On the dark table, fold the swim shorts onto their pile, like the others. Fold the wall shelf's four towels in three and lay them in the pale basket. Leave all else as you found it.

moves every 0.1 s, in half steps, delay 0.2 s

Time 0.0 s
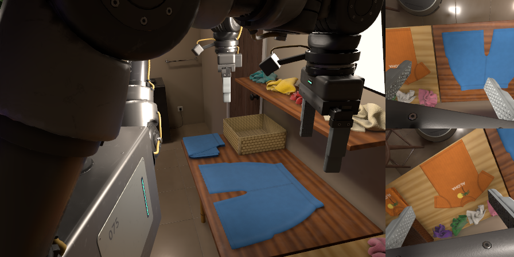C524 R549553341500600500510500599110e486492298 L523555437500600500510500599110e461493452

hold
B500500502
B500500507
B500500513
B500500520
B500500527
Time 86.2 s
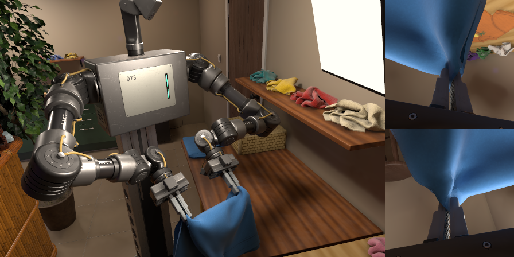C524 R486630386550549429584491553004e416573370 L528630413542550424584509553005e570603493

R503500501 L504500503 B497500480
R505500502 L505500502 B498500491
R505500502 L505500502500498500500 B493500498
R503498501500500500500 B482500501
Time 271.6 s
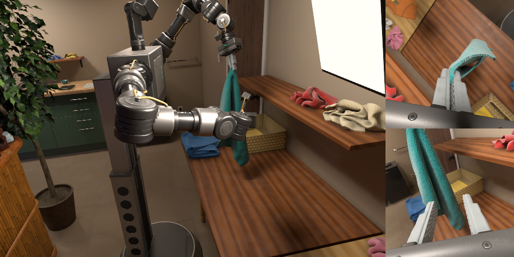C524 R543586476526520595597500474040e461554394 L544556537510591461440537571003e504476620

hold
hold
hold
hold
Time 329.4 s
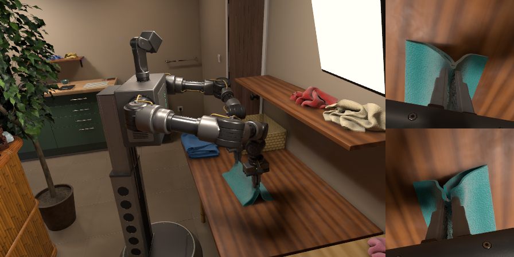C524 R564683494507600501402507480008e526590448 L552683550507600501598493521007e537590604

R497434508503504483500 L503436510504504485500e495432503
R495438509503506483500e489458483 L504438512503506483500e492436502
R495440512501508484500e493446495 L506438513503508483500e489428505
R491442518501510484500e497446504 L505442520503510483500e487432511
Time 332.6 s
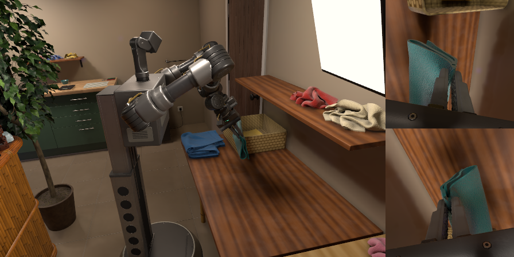C524 R552635527557582494418557508007e521537487 L558635585557582494581443492007e527545639

B507500521
R502500504 L502500504 B512500536
B516501550
B520501561
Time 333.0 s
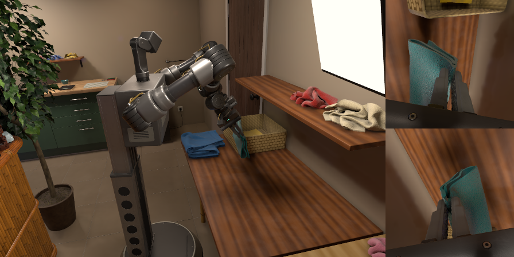C524 R553635530557582496418557506007e524537490 L558635587557582496582442494007e526545641

L501502506 B523501568
R499500503 B524502573
L498500501 B525502576
B524502572
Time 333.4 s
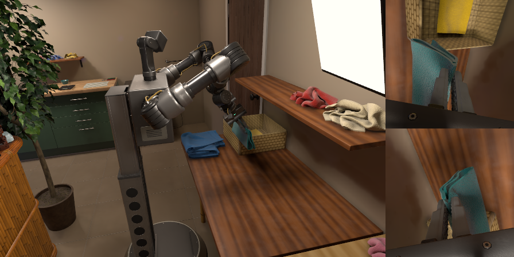C524 R564635553557582505418557493007e541537508 L558635610557582505582443507007e517545658

R500498500499498498500 B522502568
B520502559
B517501548
L500498496 B512501534
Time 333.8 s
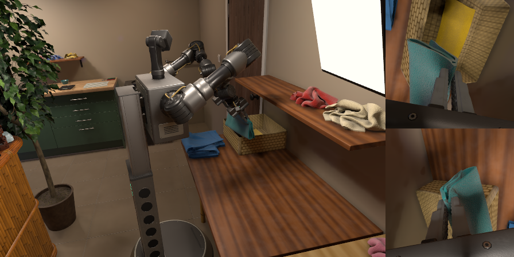C524 R571635584555582517422557475007e558537535 L553635639555582517578443525007e503546676

B506501519
R499498494
R498498492 L499496494
hold
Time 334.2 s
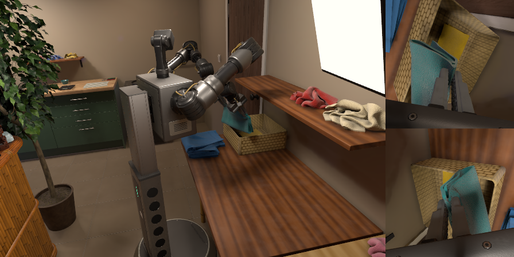C524 R572635600553582523425557466007e564537550 L548635653552582523575443533007e494546684

hold
hold
hold
hold
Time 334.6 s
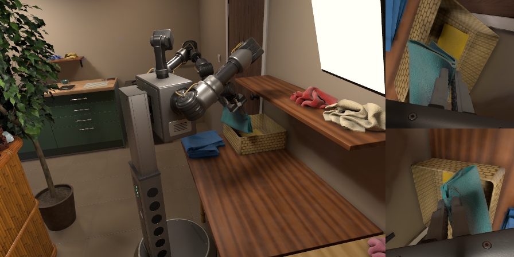C524 R571635599553582524426558467007e564537550 L548635652553582524575442533007e494545684

hold
hold
hold
hold
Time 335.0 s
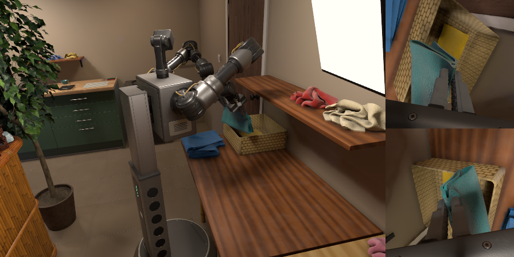C524 R571635599553582523425558467007e564537550 L548635652553582523575443533007e494545684

B500500500
hold
hold
hold
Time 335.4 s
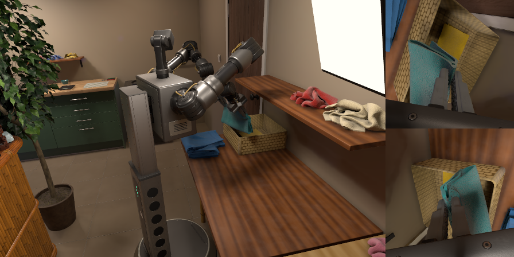C524 R571635599553582523425558467007e564537550 L548635652552582523575443533007e494545684

hold
hold
hold
hold
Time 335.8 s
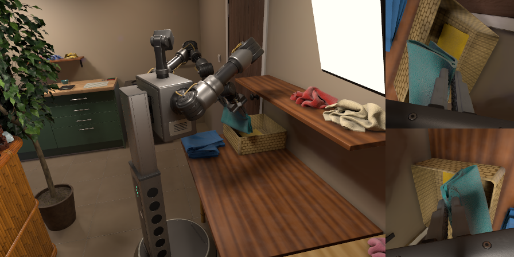C524 R571635599553582523425558467007e564537550 L548635652552582523575443533007e494545684

hold
hold
hold
hold
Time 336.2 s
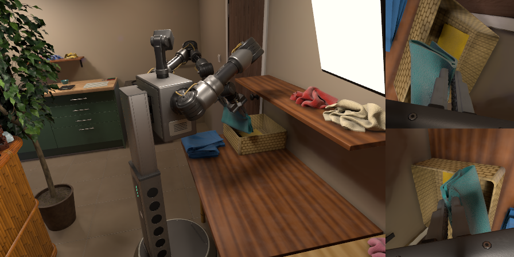C524 R571635599553582523425558467007e564537550 L548635652552582523575443533007e494545684

R497500526502510495500 L516498532502508495500
R497498553502518490500e447498573 L534498564502518490500
R496500569501524488500e426494590 L544500585501524488500
R500498567503524487500e432500578 L546502584503524487500
